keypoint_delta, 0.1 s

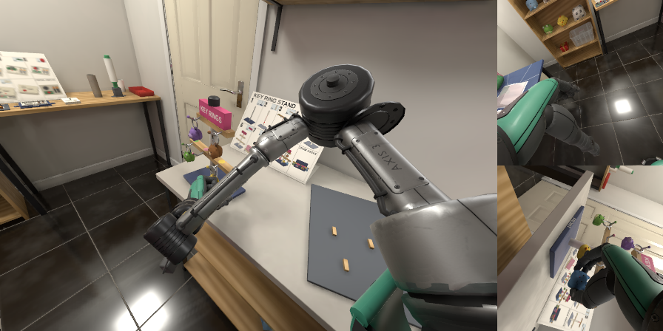R -33 346 350, 69 36 62, -67 1 74, 29, tips 13 24 124, 23 68 126, 6 68 125, -10 42 57, -22 41 52. L -475 103 -198, 9 98 18, 91 -1 -42, 96, tips 15 12 123, 21 -106 124, 4 -106 125, -13 -107 122, -28 -104 102. Base. Head -31 23. Camera 1220, 7 56 83, 99 -12 0

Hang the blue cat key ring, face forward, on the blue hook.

R501503501490501511510500489t502507499i500497499m500497499r500499500l500500500 L500500500 B500500500
